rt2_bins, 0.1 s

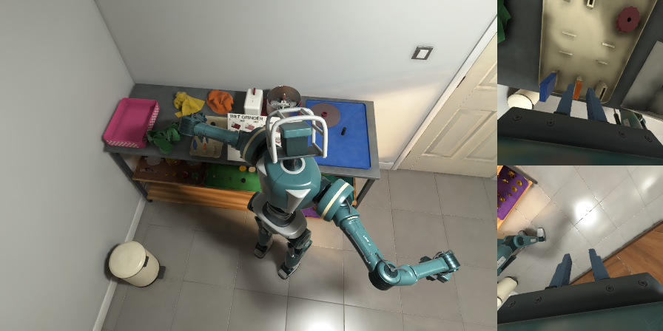R 150 -675 149, 0 0 -100, 10 -99 0, 33. L 40 640 91, 0 0 -100, 57 -82 0, 24. Base. Camera -551 -344 1578, 36 38 -85, 67 -74 -4

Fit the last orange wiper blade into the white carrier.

0 128 128 128 128 128 128 178 126 127 127 128 128 128 200 128 128 128
